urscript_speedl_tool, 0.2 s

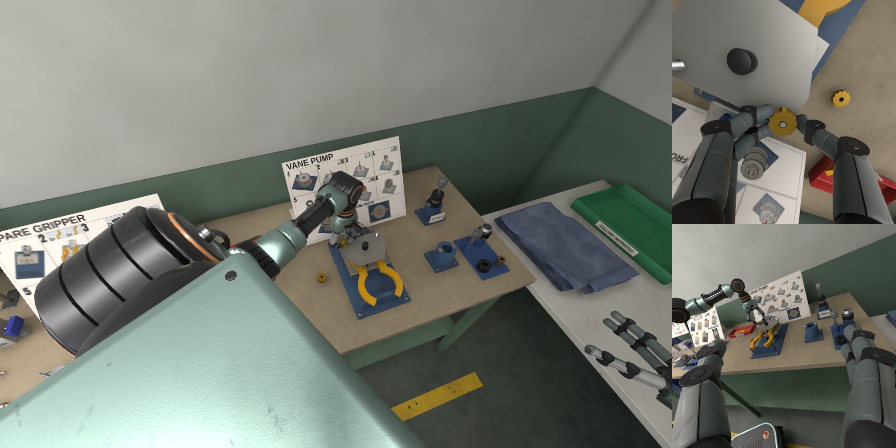R 514 554 177, -56 16 81, 80 33 50, 126, tips 0 -75 146, 12 74 147, -12 74 147. L 23 733 526, 0 100 0, -70 0 -71, 20, tips 0 20 145, 12 -18 146, -12 -18 146. Base. Head 46 51. Camera 1701, 0 77 63, 100 0 0

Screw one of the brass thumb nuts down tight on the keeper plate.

speedl(in_tool([0.000, 0.000, 0.000, 0.00, 0.00, 0.00]), a=5) # right
rq_move(0) # right
set_thumb([0.000, 0.000, 0.000]) # right
set_index([0.000, 0.000, 0.000]) # right
set_middle([0.000, 0.000, 0.000]) # right
speedl(in_tool([-0.002, 0.000, 0.000, 0.01, 0.00, 2.08]), a=5) # left
rq_move(243) # left
set_thumb([0.000, -0.005, -0.005]) # left
set_index([0.000, 0.000, 0.000]) # left
set_middle([0.000, 0.005, -0.002]) # left
set_base([0.000, 0.000, 0.00])
set_head([0.00, 0.00])
